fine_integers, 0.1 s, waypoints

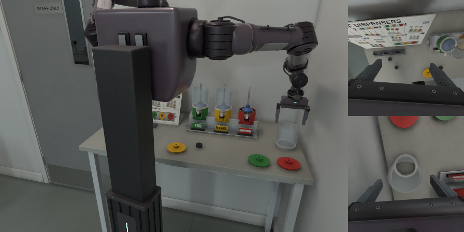R 548 -467 999, 0 0 -100, -17 98 0, 110. L 559 246 1261, 0 0 -100, 0 -100 0, 110. Base. Camera -650 -433 1491, 82 41 -39, 44 -90 -2
54781,-46681,99924,-2748,31277,64,10962,55859,24617,126066,31400,-15,-11,11000,0,0,0

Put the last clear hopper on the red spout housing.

54781,-46681,97924,-2744,31280,69,10962,55867,24608,126038,31375,2,-75,11000,13,11,5
